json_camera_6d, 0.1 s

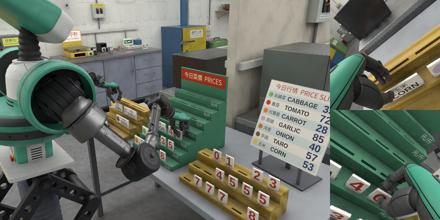R 67 104 1254, 13 89 44, 78 -36 51, 3, tips 15 36 124, 24 54 126, 7 54 125, -10 43 56, -22 42 51. L -290 -61 1643, 18 87 46, -76 42 -50, 18, tips 15 -30 125, 24 -63 125, 6 -63 125, -10 -40 66, -22 -39 59. Base. Camera 662, -3 -94 -35
{"right": {"position": [0.067, 0.104, 1.254], "rotation": [-0.611, -0.277, 0.741, 0.781, -0.361, 0.509], "gripper": 0.003, "thumb": [0.015, 0.036, 0.124], "index": [0.024, 0.054, 0.126], "middle": [0.007, 0.054, 0.125], "ring": [-0.010, 0.043, 0.056], "little": [-0.022, 0.042, 0.051]}, "left": {"position": [-0.290, -0.061, 1.643], "rotation": [0.625, 0.261, -0.736, -0.760, 0.420, -0.496], "gripper": 0.018, "thumb": [0.015, -0.030, 0.125], "index": [0.024, -0.063, 0.125], "middle": [0.006, -0.063, 0.125], "ring": [-0.010, -0.040, 0.066], "little": [-0.022, -0.039, 0.059]}, "base": [0.000, 0.000, 0.000]}

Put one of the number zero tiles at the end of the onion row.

{"right": {"position": [0.067, 0.107, 1.256], "rotation": [-0.611, -0.277, 0.741, 0.781, -0.362, 0.509], "gripper": 0.005, "thumb": [0.015, 0.036, 0.124], "index": [0.024, 0.056, 0.126], "middle": [0.007, 0.056, 0.125], "ring": [-0.010, 0.042, 0.056], "little": [-0.022, 0.042, 0.051]}, "left": {"position": [-0.290, -0.061, 1.643], "rotation": [0.625, 0.260, -0.736, -0.760, 0.420, -0.496], "gripper": 0.019, "thumb": [0.015, -0.030, 0.124], "index": [0.024, -0.063, 0.125], "middle": [0.006, -0.063, 0.125], "ring": [-0.010, -0.040, 0.066], "little": [-0.021, -0.039, 0.059]}, "base": [0.000, 0.000, 0.000]}
